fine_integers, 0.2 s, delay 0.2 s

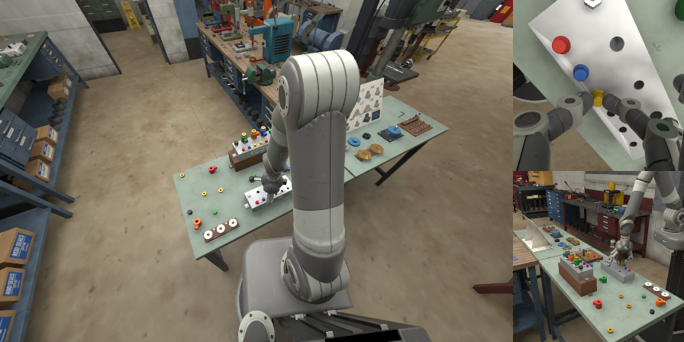R 432 39 85, 4 -1 -100, 97 -23 4, 9, tips 0 -18 176, 30 94 176, 0 14 178, -30 95 176. Base. Camera 13 150 866, 59 -6 -81, -9 -100 0
43176,3914,8531,24336,19334,445,916,0,-1799,17580,3034,9443,17616,0,1446,17774,-3034,9473,17611,0,0,0

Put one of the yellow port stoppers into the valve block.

43182,3921,8022,24333,19335,451,0,0,-750,17187,3034,9432,17618,0,-70,17139,-3034,9436,17628,-8,1,2
